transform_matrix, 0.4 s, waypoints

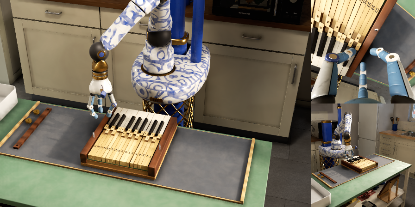R 482 -114 137, 15 3 -99, -2 -100 -4, 41, tips 0 -29 149, 24 14 149, -24 14 148. Base. Camera 1909 507 1197, -80 -23 -55, -27 96 1
matrix: 0.988 -0.024 0.150 0.482 -0.029 -0.999 0.035 -0.114 0.149 -0.039 -0.988 0.137; gripper: 0.041; thumb: 0.000 -0.029 0.149; index: 0.024 0.014 0.149; middle: -0.024 0.014 0.148
base: 0.000 0.000 0.000

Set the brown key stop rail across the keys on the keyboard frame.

matrix: 0.988 -0.024 0.150 0.483 -0.029 -0.999 0.035 -0.114 0.149 -0.039 -0.988 0.136; gripper: 0.142; thumb: 0.000 -0.081 0.147; index: 0.070 0.041 0.147; middle: -0.071 0.041 0.146
